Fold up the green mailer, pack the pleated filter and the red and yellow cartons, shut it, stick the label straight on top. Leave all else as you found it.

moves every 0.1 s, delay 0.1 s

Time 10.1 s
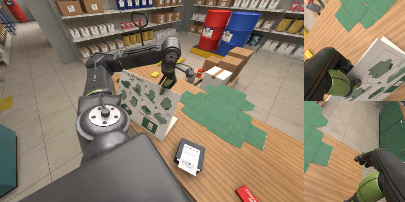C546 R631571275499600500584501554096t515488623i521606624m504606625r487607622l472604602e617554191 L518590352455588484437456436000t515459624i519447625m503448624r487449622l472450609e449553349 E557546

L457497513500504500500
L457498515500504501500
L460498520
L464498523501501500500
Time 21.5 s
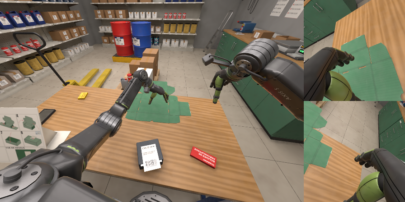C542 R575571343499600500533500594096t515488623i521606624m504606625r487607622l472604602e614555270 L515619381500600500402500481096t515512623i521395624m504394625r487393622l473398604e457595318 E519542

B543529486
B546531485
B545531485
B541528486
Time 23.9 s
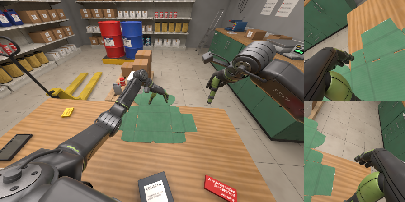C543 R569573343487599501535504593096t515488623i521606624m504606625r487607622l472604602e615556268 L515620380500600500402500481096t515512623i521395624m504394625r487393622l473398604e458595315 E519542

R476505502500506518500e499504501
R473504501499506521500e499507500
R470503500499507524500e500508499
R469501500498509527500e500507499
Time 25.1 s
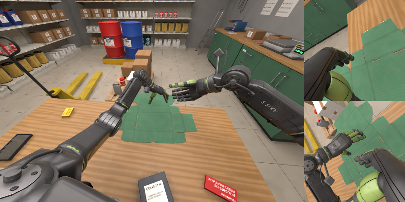C543 R529569345404524514528575560096t515488623i521606624m504606625r487607622l472604602e614564267 L515619380500600500402500481096t515512623i521395624m504394625r487393622l473398604e458595315 E519542

R483484502471516542500e499509499
R488485504468516543500e499512498
R493486506466516543500e499513497
R498488507463515544500e499512497
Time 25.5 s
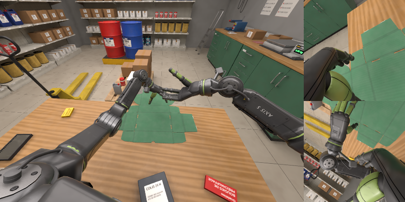C543 R522559348415471543474596515096t515488623i521606624m504606625r487607622l472604602e614568266 L515620380500600500402500481096t515512623i521395624m504394625r487393622l473398604e458595315 E519542

R502491509461513544500e499511497
R505494511460512544500e498511498
R506497512459511545500e497512499
R506501512458510548500e496513499
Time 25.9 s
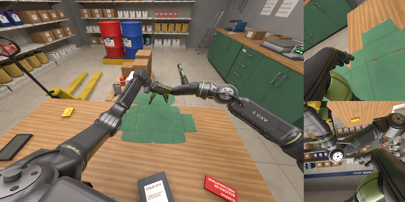C543 R524556354453462580419554478096t515488623i521606624m504606625r487607622l472604602e614572265 L515620380500600500402500481096t515512623i521395624m504394625r487393622l473398604e458595315 E519542

R505504513457510550500
R502508513458510550500
R498515512462511545500
R495522511465512538500
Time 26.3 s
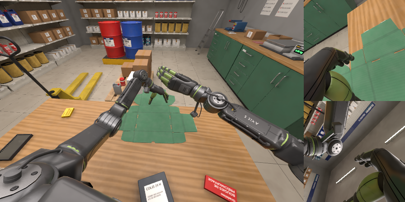C543 R527561361483498599406470483096t515488623i521606624m504606625r487607622l472604602e612576265 L515620380500600500402500481096t515512623i521395624m504394625r487393622l473398604e458595315 E519542

R494529508466512532500
R493535504467513528500
R493541499467513523500
R493546493467513519500
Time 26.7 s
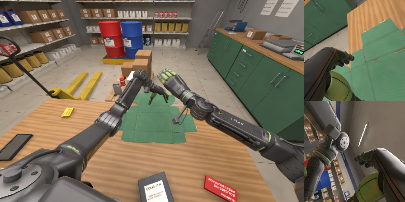C543 R525577364492542590431432526096t515488623i521606624m504606625r487607622l472604602e607579269 L515620380500600500402500481096t515512623i521395624m504394625r487393622l473398604e458595315 E519542

R493547488468513515500e488504508
R493546483470513512500e489502508
R493544479472512509500e491500507
R495541477473511506500e491500506
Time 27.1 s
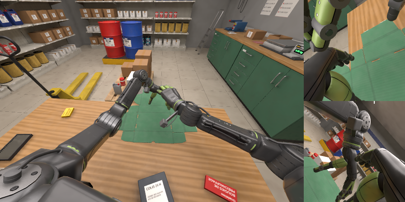C543 R522599358493578563456442568096t515488623i521606624m504606625r487607622l472604602e602580272 L515620380500600500402500481096t515512623i521395624m504394625r487393622l473398604e458595315 E519542

R495538474475510504500e491500506
R496533473478509502500e493500505
R497528474480508501500e493500505
R499522476483507500500e494500504
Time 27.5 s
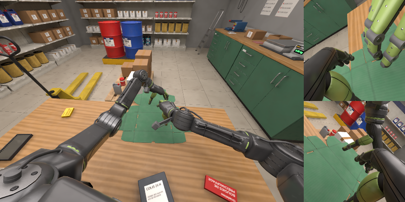C543 R520616346495595532470468590096t515488623i521606624m504606625r487607622l472604602e599581274 L515620380500600500402500481096t515512623i521395624m504394625r487393622l473398604e458595315 E519542

R499518479486506499500e495500503
R499514482489504499500e496500503
R500509486492503499500e497500502
R500506490495502499500e498500501
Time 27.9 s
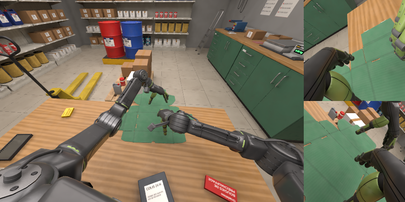C543 R519624338497599514477485596096t515488623i521606624m504606625r487607622l472604602e597581276 L515620380500600500402500481096t515512623i521395624m504394625r487393622l473398604e458595315 E519542

R500502495
R501500498499500500500
R501499499
hold
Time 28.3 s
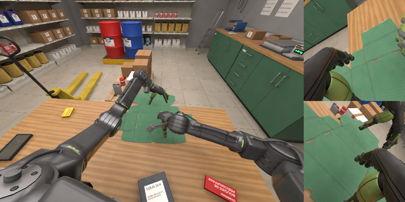C543 R519626335498600509478491597096t515488623i521606624m504606625r487607622l472604602e596581276 L515620380500600500402500481096t515512623i521395624m504394625r487393622l473398604e458595315 E519542

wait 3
R500498498
hold
R501498498
hold
hold
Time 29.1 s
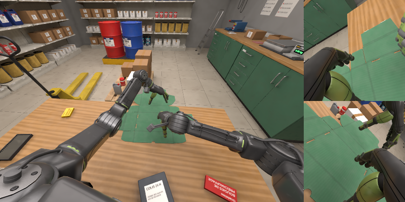C543 R519625335498600509478491597096t515488623i521606624m504606625r487607622l472604602e596581276 L515620380500600500402500481096t515512623i521395624m504394625r487393622l473398604e458595315 E519542

hold
Ri499500500m500495500r500499500
R500499499i497500500m500471496r500482501l500494503
Ri496500500m501446477r501452490l503467506
Ri495500500m502447460r502438461l507440489
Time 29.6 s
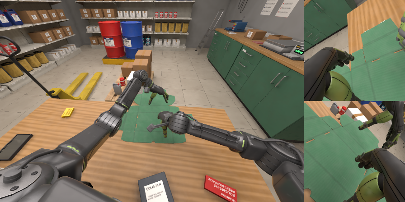C543 R519625335498600509478491597093t515488623i519606624m504587624r488595623l472600604e597581276 L515620380500600500402500481096t515512623i521395624m504394625r487393622l473398604e458595315 E519542

Rm502469455r502456449l507443460
Rr502482460l502471455
hold
Rr500500497l500502489
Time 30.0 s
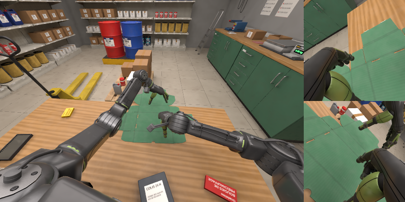C543 R519625335498600509478491597072t515488623i515605624m506544576r490540572l478538566e596581276 L515620380500600500402500481096t515512623i521395624m504394625r487393622l473398604e458595315 E519542

Rr500501496l501500496
R499504496t500509502i500485502 L501505499
R496518489t500512501i500483498 L501520500
R493531483t500512501i500485496 L502533500
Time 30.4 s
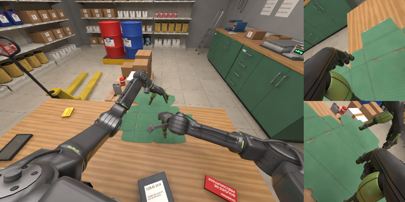C543 R519627334498600509479490597063t515492624i515597625m506544575r490541567l479539560e596582276 L515622380500600500402500481096t515512623i521395624m504394625r487393622l473398604e458595315 E519542

R491536481t500509498i501487485 L502538500
R492530484t500510492i501489485 L502538501
R496514491t500512485i501490489e497508497 L502538501
Rt500511485i501491496e500500501 L502532500
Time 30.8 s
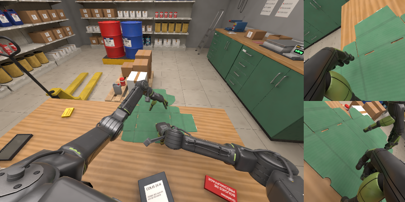C543 R516641327498600509479491597038t516508620i516577610m506544575r490541567l479539560e594591272 L516639381500600499402500481096t515512623i521395624m504394625r487393622l473398604e460599313 E519542

Rt501511489i500497499 L501516499
Rt500505497i500498499 L500502499501500500500
Rt500507498i501493497m500500498r500500498l500500498
Rt500504499i500498500m500500499r500500499l500500499
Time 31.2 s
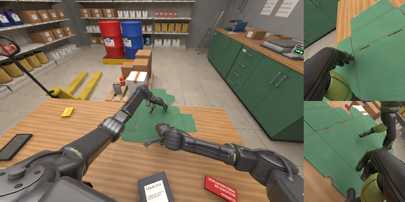C543 R515640327498600509478491597024t516519608i517572607m506544575r490541567l479539560e594591272 L516645381500600500402500482096t515512623i521395624m504394625r487393622l473398604e461600312 E519542

hold
Rt501502500m500500501l500500501 L500502499
Rt501503499i501494499m500500499r500500499l501500500 L500510498
Rt501509497i502488496m500500497r500500497l501500497 L500517498
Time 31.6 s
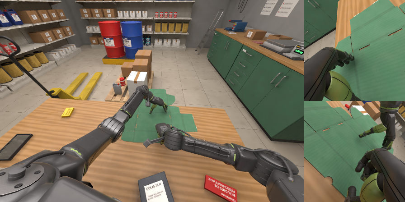C543 R516640327498600509478491597019t516523606i517570607m506544574r490541566l479539559e594591272 L516646382500600500402500482096t515512623i521395624m504394625r487393622l473398604e461600312 E519542

Rt500499500i500501500m500500501r500500501l500500501 L500515498
Rt500497501m500500502l500500501 L499513497
Rm500500502r500500502 L499514498
L499515497
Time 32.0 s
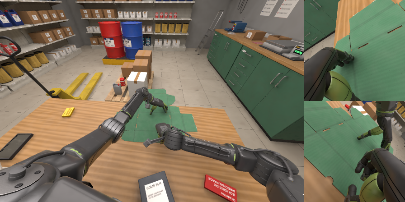C543 R516640328498600509478490597016t517525606i517569607m506544574r490540566l479539559e595591273 L517649383503600502402503482096t515513623i521395624m504394624r487393622l473398604e462600313 E519542

L499516496
L498517494t501498501m499498502
L498517493t501497501
L498518492t501496501m499497502
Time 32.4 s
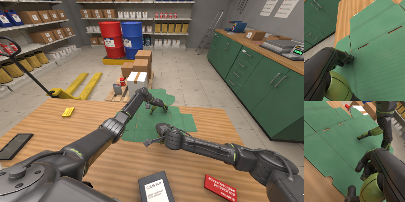C543 R516640328498600509478490597018t517524606i517570607m506544574r490540566l479539559e595591273 L517649383503600503402504481096t514514622i521395624m504395624r487393622l473398604e462601313 E519542

hold
Lt503496502
Lm500496502
L498518494t504497502m501496502
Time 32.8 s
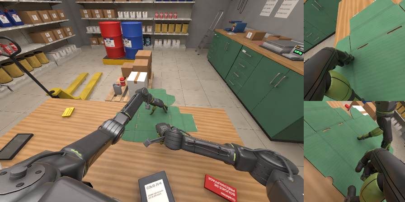C543 R516640328498600509478490597018t517524606i517570607m506544574r490540566l479539559e595591273 L517649383503600503402504481096t513513622i521395624m503395625r487393622l473398604e461602312 E519542

R500504500
R496520497501501500500 Lt505496501
R494533495 Lm501496501
R496532496
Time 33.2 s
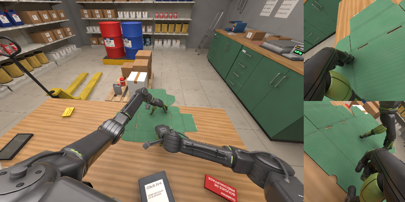C543 R514646327498599510479490597018t517524606i517570607m506544574r490540566l479539559e594593273 L517649383504600503402504481096t514512623i521395624m504394626r487393622l473398604e461602312 E519542

R499523499e496508495 Lt505497502
R501512500
hold
R502504501 Lt506497501
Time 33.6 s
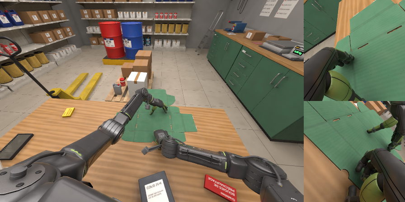C542 R514654327498599510479490597017t517524605i517570607m506544574r490540566l479539559e591598271 L517649383503600503402504481096t514512623i521395624m504394626r487393622l473398603e461602312 E519542

hold
Rt500499502 Lm501496500
R501500501i500500501 Lt506499500
Lt506500500
Lt508501500
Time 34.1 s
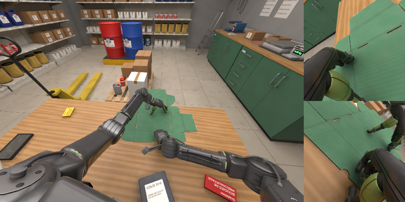C542 R514654327498599510479490597017t517524606i517570607m506544574r490540566l479539559e591598271 L517649383503600503402504481096t514512622i521395624m504394625r487393622l473398603e461602312 E519542

Lt508503499m501496501
Rt501499501 Lt508504498m501495501
Lt507504498
R502502503 Lt504503499
R502502508
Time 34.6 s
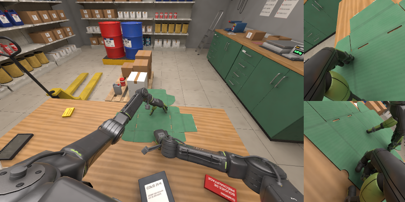C543 R513654327498599510479490597018t517524606i517570608m506544574r490540566l479539559e591598270 L517649383504600503402504481096t518515621i521395624m504394625r487393622l473398603e461602312 E519542

R503502511500500501500
R502502511 L500519493t500500499
R503502508500500500500 Lt502500499
R503503507 Lt499499500
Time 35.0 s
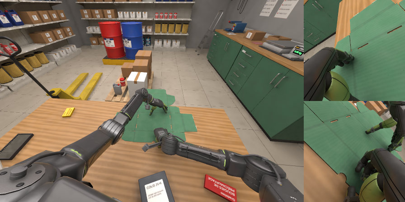C542 R514654330497600510479490597020t518522607i517570608m506544574r490540566l479539559e591597272 L517649383504600503402505481096t517516621i521395624m503394625r487393622l473397603e461602312 E519542

Rt499502500 Lt502500500m503495501
L500520495t501499500
Rt498504499 Lt499499500
Lt503499501m503496501
R503504506t498505499 Lt503498501
R503503508t498506499
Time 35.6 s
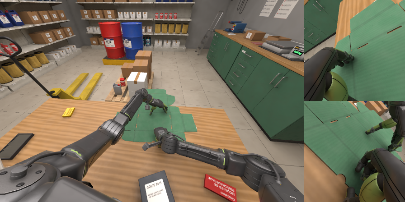C542 R514654330497600510479490597021t518521607i517570608m506544574r490540566l479539559e590597272 L517649383504600504402505481096t515515621i521395624m504392625r487393622l472397603e461602312 E519542

R503503509 Lt502497501
Rt498507498 Lt498496501m503498501
Rt498508498 Lt503497502
Rt498509498 Lt503496502m503499501
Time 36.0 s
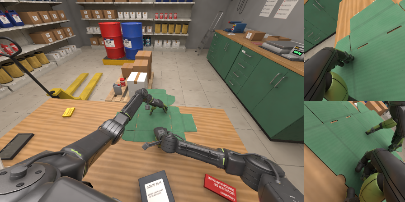C542 R513654331497600509479490597022t518520607i517570608m506544574r490540566l479539559e590597273 L517649383504600503402505480096t515515621i521395624m504391625r487393622l472397603e461602313 E519542

Rt498510498
Lt502495502m503500502
R504503508t498511497 L500520494t504495502m503501502
R504501509t498512497 Lt503494502
R504498509t497512497 Lt504494502
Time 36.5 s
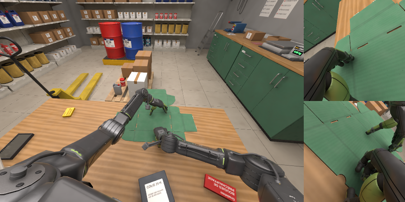C542 R513654331497600509479490597022t517520607i517570608m506544574r490540566l479539559e590597273 L517649383503600503402504480096t515515621i521395624m504391625r487393622l472397603e462602313 E519542

R504494509 Lt504493503m503502502
R504491508t497512497 Lt506493503
R504488509 Lt504492503m503503502
R504487510 Lt503492502
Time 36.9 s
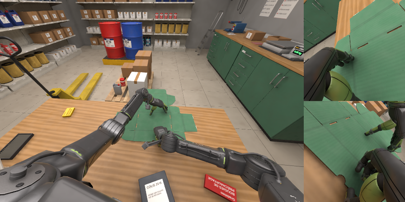C542 R513652331497600509479490597022t517520608i517570608m506544574r490540566l479539559e590596273 L517649383503600503402504481096t516514622i521395624m504391625r487393622l472397603e462602313 E519542

R504486511 Lt502492502m503504502
R505486512 Lt502491502
R505489512
Rt496513496e501492505 Lt503490503m503505502
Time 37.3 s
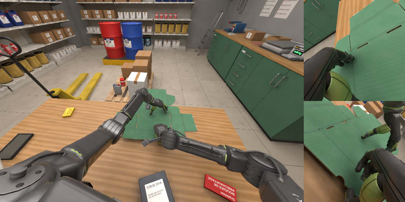C542 R513647332497600509479490597023t518519609i517570608m506544574r490540566l479539559e591595274 L517649383503600503402503480096t516515622i521395624m504391625r487393622l472397603e462602313 E519542

R504497510 Lt503490503
Lm503507502
Rt496514495 Lt503489503
R505497509 Lm503508502
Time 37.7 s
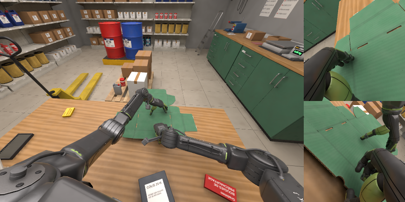C542 R513646333497600509479490597023t517518609i517570608m506544574r490540566l479539559e591593275 L517649383503600503402503480096t515514622i521395624m504391625r487393622l472397603e462601313 E519542

R505492514
R505488519 Lt504488503m503509502
R505486523 Lt504488503m504509502
R506488525 Lt505487503m505510502
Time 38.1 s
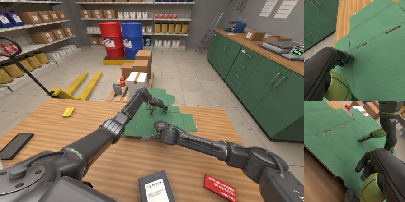C542 R513643335497600509479490597023t517518608i517570608m506544574r490540566l479539559e590591276 L517649384502600503402503480096t514514622i521395624m502390624r487393622l472397603e462601313 E519542

R506491527 Lm505511503
R506496527 Lm505512503
R506501526t497511500 L499521494t506488503
R506505523 Lt506490503m505514503
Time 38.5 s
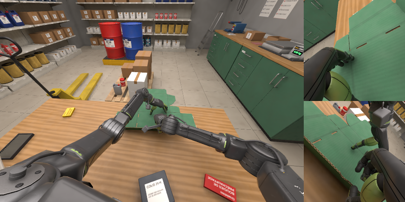C542 R513636343497599510479490597015t514527603i517570608m506544574r490540566l479539559e589587280 L517649384502600503402503481096t513513622i521395624m503390624r487393622l472397603e462601314 E519542

R505507515t500502503 Lt505491502m505514503
R504507506t501498504 Lt505492502m504515503
Rt502494505 Lt504493501
Rt502491506 Lt504494501
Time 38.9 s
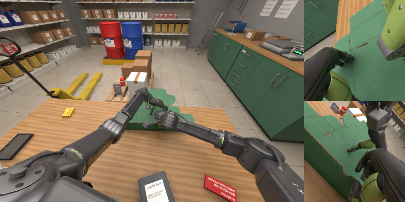C542 R514636347497599511479489597007t514535601i517570608m506544574r490540566l479539559e587586280 L517649383502600503402503481096t515514622i521395624m505391624r487393622l472397603e462601312 E519542

Rt502489507 Lm503516504
R503507505503500501500t502488508 L499520492t504494501
R503508512510500502500t502487508 Lt504494501m503517504
R503510516514501503500t502487507
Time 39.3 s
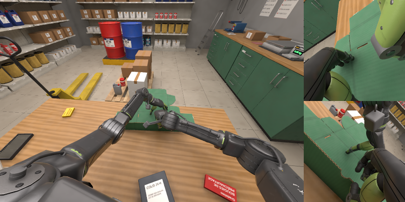C542 R514635349497599513479487597012t516530603i517570608m506544574r490540566l479539559e587586280 L517649383503600503402503481096t515514622i521395624m504391625r487393622l472397603e462601313 E519542

R504512517516501504500t502488507e501517490 Lm503517503
R503514516516500504500t502488506e500519488 Lt504493502m503518503
R502506516516500504500
R502506513514500503500t500501500 Lm503518503
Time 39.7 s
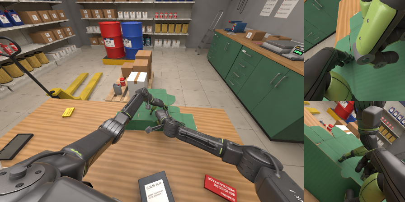C543 R515638356492594534480465592025t518517610i517570608m506544574r490540566l479539559e588592276 L517649383503600503402504481096t515515621i521395624m504392625r487393622l472397603e462601312 E519542

R501506511513500503500t500503499
R501505508509500502500t499505498
R501502505505500501500t499506498 Lt504493502
R501500503t499507498 Lm503518503
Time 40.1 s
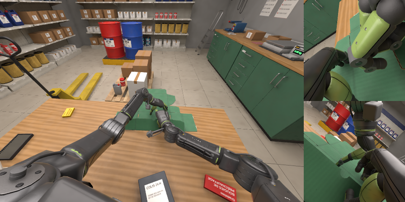C543 R515640360489586550482449584024t518518608i517570608m506544574r490540566l479539559e586600272 L517649383503600503402504481096t515515621i521395624m504393625r487393622l472397603e462601312 E519542

Rt499507498
Lt504493501
Rt499503500
R501501503t499501500
